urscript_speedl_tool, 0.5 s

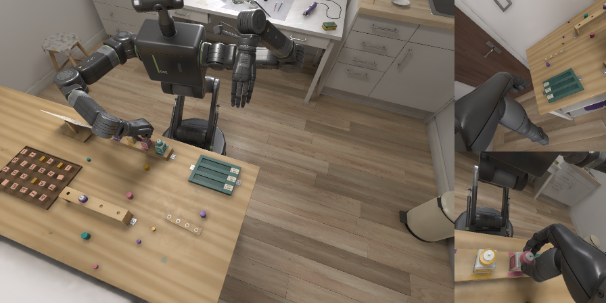R -344 800 595, -5 100 7, 71 -2 71, 18, tips 14 29 125, 24 62 126, 6 62 125, -10 43 56, -22 42 50. L 51 566 625, 0 100 0, 17 0 99, 96, tips 15 12 123, 21 -106 124, 4 -106 125, -13 -107 122, -28 -104 102. Base. Camera 901, 2 84 55, 100 -2 0

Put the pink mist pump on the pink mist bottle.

speedl(in_tool([0.000, 0.000, 0.001, -0.12, -0.03, 1.47]), a=5) # right
rq_move(247) # right
set_thumb([0.000, 0.000, 0.000]) # right
set_index([0.000, 0.000, 0.000]) # right
set_middle([0.000, 0.000, 0.000]) # right
set_ring([0.000, 0.000, 0.000]) # right
set_little([0.000, 0.000, 0.000]) # right
speedl(in_tool([0.001, 0.000, 0.000, 0.00, 0.00, 0.00]), a=5) # left
rq_move(0) # left
set_thumb([0.000, 0.000, 0.000]) # left
set_index([0.000, 0.000, 0.000]) # left
set_middle([0.000, 0.000, 0.000]) # left
set_ring([0.000, 0.000, 0.000]) # left
set_little([0.000, 0.000, 0.000]) # left
set_base([0.000, 0.000, 0.000])
